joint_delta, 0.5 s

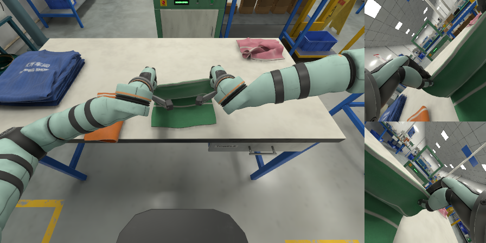R joints 101 54 -101 117 43 -86 137, 586 -108 930, 47 1 -88, 88 0 47, 1, tips 15 34 103, 17 48 105, 3 47 105. L joints 59 42 -49 122 39 -108 105, 560 97 944, 48 0 -88, -88 0 -48, 0, tips 13 -29 106, 17 -41 105, 5 -40 106. Torso joints 199. Base. Head 0 46. Camera 166 0 1307, 56 0 -83, 0 -100 0

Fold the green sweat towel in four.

R434474477538426392594499t499512495i500489496m500495497 L427498440540362514540500t502477491i499513495m499506496 B500500500 E500499
